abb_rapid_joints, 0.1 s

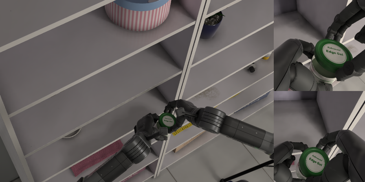R joints 95 8 -83 91 65 -63 82, 497 166 123, -19 42 -89, 96 25 -9, 63, tips 16 7 125, 24 86 125, 5 84 125, -10 42 56, -22 42 51. L joints 26 41 -18 132 -152 80 -96, 486 189 61, 31 -56 -77, -87 -49 0, 54, tips 17 -12 125, 23 -81 125, 7 -81 125, -10 -43 56, -22 -42 50. Torso joints 211. Camera -248 221 1539, 51 5 -86, 20 -98 6
T_ROB_R: MoveAbsJ [95.3,8.3,-83.1,90.6,64.6,-63.3,82.0], vmax, fine, tool0;
T_ROB_R: g_MoveTo 62.7;
T_ROB_R: Set_thumb [16.2,7.2,124.7];
T_ROB_R: Set_index [23.9,85.5,125.3];
T_ROB_R: Set_middle [4.9,84.3,125.3];
T_ROB_R: Set_ring [-10.0,42.3,56.1];
T_ROB_R: Set_little [-21.7,41.6,50.9];
T_ROB_L: MoveAbsJ [25.7,41.2,-17.7,132.4,-151.8,80.1,-96.0], vmax, fine, tool0;
T_ROB_L: g_MoveTo 54.1;
T_ROB_L: Set_thumb [16.9,-12.1,124.6];
T_ROB_L: Set_index [23.1,-81.2,125.3];
T_ROB_L: Set_middle [6.6,-81.2,125.2];
T_ROB_L: Set_ring [-10.2,-43.4,55.7];
T_ROB_L: Set_little [-21.9,-41.6,50.5];
Set_torso [210.8];

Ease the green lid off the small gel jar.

T_ROB_R: MoveAbsJ [93.8,8.6,-81.6,89.4,67.3,-62.5,82.1], vmax, fine, tool0;
T_ROB_R: g_MoveTo 47.7;
T_ROB_R: Set_thumb [20.2,63.0,106.4];
T_ROB_R: Set_index [21.3,54.5,119.3];
T_ROB_R: Set_middle [5.1,56.0,117.0];
T_ROB_R: Set_ring [-10.0,43.3,55.1];
T_ROB_R: Set_little [-21.3,41.6,50.8];
T_ROB_L: MoveAbsJ [24.3,42.2,-15.5,129.7,-150.1,75.7,-97.0], vmax, fine, tool0;
T_ROB_L: g_MoveTo 39.6;
T_ROB_L: Set_thumb [21.3,-66.1,102.6];
T_ROB_L: Set_index [21.6,-52.2,118.4];
T_ROB_L: Set_middle [5.6,-53.2,116.0];
T_ROB_L: Set_ring [-10.5,-42.8,56.0];
T_ROB_L: Set_little [-21.4,-41.2,51.4];
